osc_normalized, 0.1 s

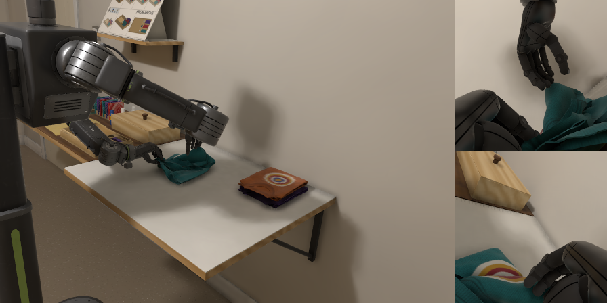R 541 -22 877, 1 18 -98, 75 65 13, 38, tips 13 14 104, 18 65 105, 3 65 105, -11 65 102, -23 67 92. L 464 54 824, 68 -15 -71, -71 10 -70, 1, tips 15 -28 104, 19 -43 106, 3 -41 106, -10 -39 103, -23 -40 92. Base. Camera -352 -1037 1385, 69 63 -35, 69 -72 7

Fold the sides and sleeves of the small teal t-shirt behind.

[0.000, 0.000, 0.000, 0.000, 0.000, 0.000, 0.06, 0.000, 0.000, 0.000, 0.000, 0.000, 0.000, 0.000, 0.000, 0.000, 0.000, 0.000, 0.000, 0.000, 0.000, 0.000, 0.000, 0.000, 0.000, 0.000, 0.000, 0.000, 1.00, 0.000, 0.000, 0.000, 0.000, 0.000, 0.000, 0.000, 0.000, 0.000, 0.000, 0.000, 0.000, 0.000, 0.000, 0.000, 0.000, 0.000, 0.000]
